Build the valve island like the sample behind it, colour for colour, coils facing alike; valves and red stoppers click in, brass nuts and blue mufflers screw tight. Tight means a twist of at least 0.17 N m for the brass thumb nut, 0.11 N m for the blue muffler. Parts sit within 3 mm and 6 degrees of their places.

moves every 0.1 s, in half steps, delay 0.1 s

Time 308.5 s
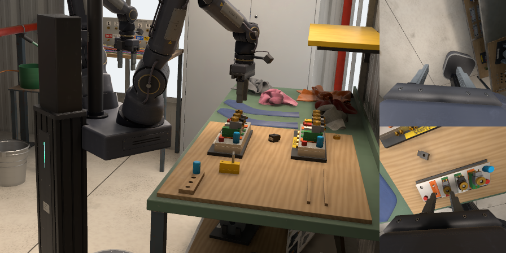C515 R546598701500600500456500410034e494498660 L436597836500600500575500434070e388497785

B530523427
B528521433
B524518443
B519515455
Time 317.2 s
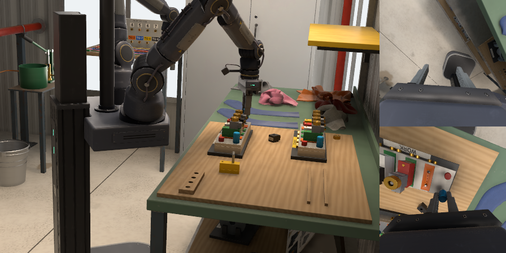C515 R553615723499600500483500599020e516511671 L477597848500600500554500416070e419497815

hold
hold
hold
R498500499
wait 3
R501502498
R504504497501498498500
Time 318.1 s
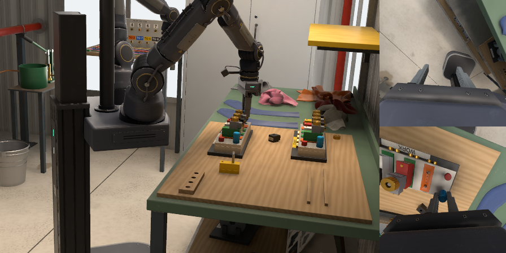C515 R552616723499600500484500599020e516511671 L477597848500600500554500416070e419497815

R504510497
R499512497500504500500
R498510499500524500500
R501504498500546500500
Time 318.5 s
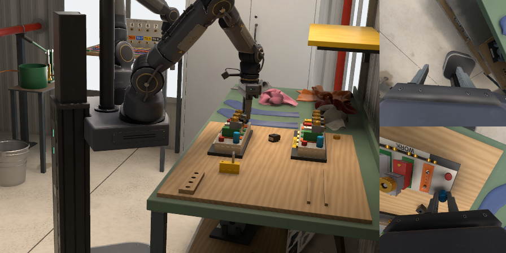C515 R553618723500600500486500599020e517512671 L477597848500600500554500416070e419497815

R501504498500578500500
R501504498500604500500
R502504496500618500500e495490518
R502504496500622500500
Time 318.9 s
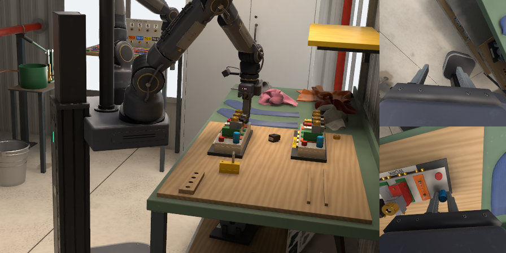C515 R553618723500600500533500594020e516510674 L477597848500600500554500416070e419497815

R500504496500622500500
R500504496499620502500
R500504496499620502500
R500504496499622502500
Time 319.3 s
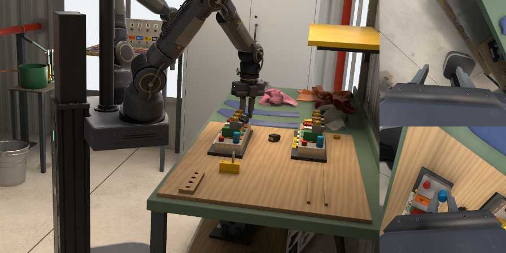C515 R553618723500600500596500527020e515508678 L477597848500600500554500416070e419497815

R500504496499620502500
R498504495499620502500
R498504495499620502500
R498504495499620502500
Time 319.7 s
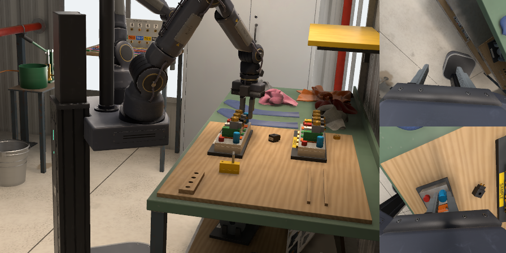C515 R553618723500600500583501445020e512506682 L477597848500600500554500416070e419497815

R498504495499618502500
R498504495499620502500
R498504495499622502500
R496504496499620502500
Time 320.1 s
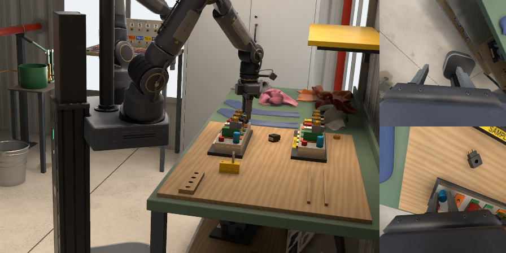C515 R553618723500600501524501403020e510504688 L477597848500600500554500416070e419497815

R496504496499620502500
R496504496499618502500
R497504496499620502500
R497504496501620503500
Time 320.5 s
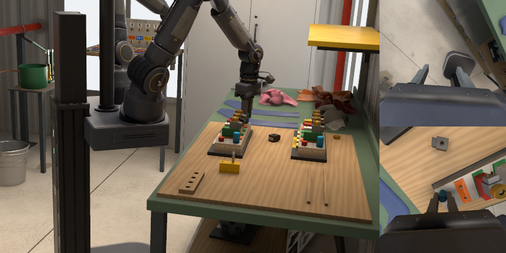C515 R553618723500600500434500425020e508502694 L477597848500600500554500416070e419497815

R497504496501618503500e493498528
R496504498499622502500
R496504498499620502500
R496504498499618502500
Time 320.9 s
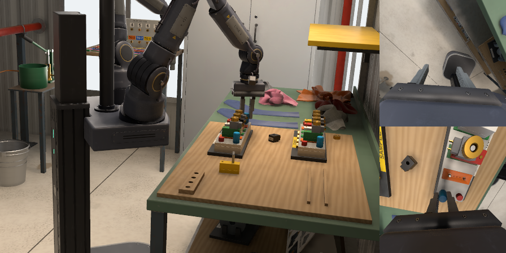C515 R553618723500600501401500490020e505501700 L477597848500600500554500416070e419497815

R496504498499622502500
R498504499499614502500
R499504497499594502500
R499504497499568502500
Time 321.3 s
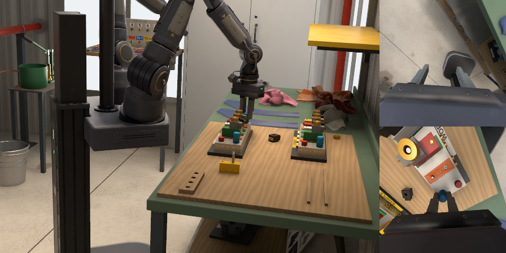C515 R553618723500600501431500573020e502501709 L477597848500600500554500416070e419497815

R499504497500538500500
R499504497500516500500
hold
hold
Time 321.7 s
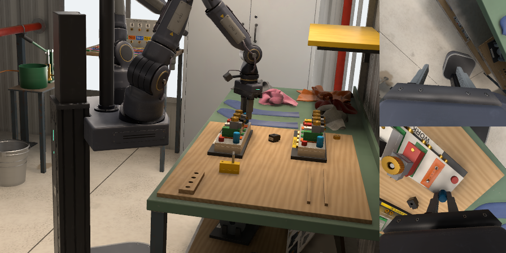C515 R553618723500600500450500587020e501502713 L477597848500600500554500416070e419497815

R499504497500500500510
hold
hold
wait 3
R496498498500496500500
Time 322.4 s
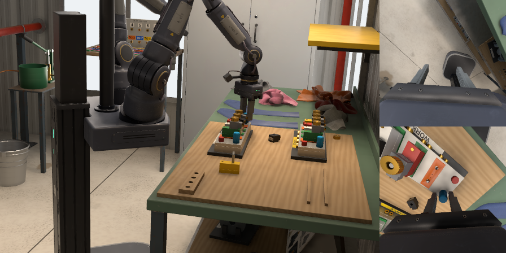C515 R553619722500600500450500587030e501502713 L477597848500600500554500416070e419497815

R498498499500478500500
R498498499500452500500
R498498499500420500500
R498498499500394500500
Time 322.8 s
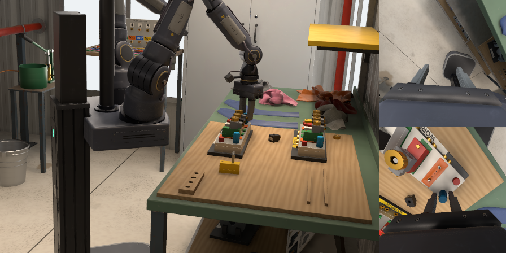C515 R553619723500600500437500578030e502502712 L477597848500600500554500416070e419497815

R499498497502384501500
R499498497502384501500
R499498497501380498500
R498498499501380498500
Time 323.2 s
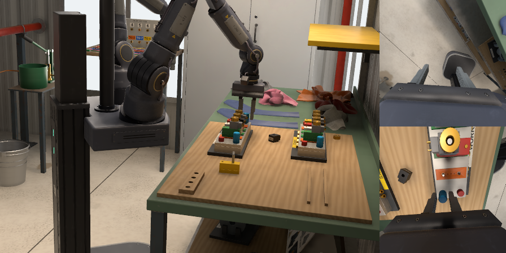C515 R553619722499600500400499510030e505501703 L477597848500600500554500416070e419497815

R498498499500380500500
R498498499500380500500
R499498497500382500500
R498498499500382500500
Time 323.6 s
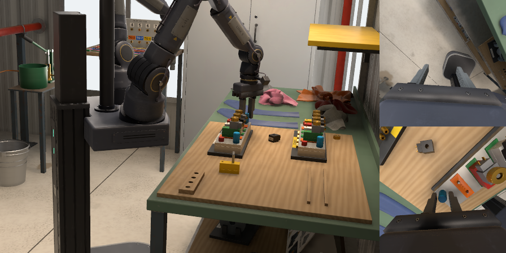C515 R553618722500600500428500430030e507502696 L477597848500600500554500416070e419497815

R498498499502380501500
R498498499502378501500
R499500497500382500500
R498500499501380498500
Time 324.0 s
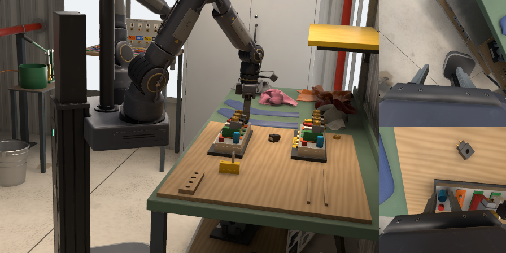C515 R553618722499600500495500400030e510503689 L477597848500600500554500416070e419497815

R498498499501380498500
R499498497500382500500
R499500497500382500500
R498500499500378500500
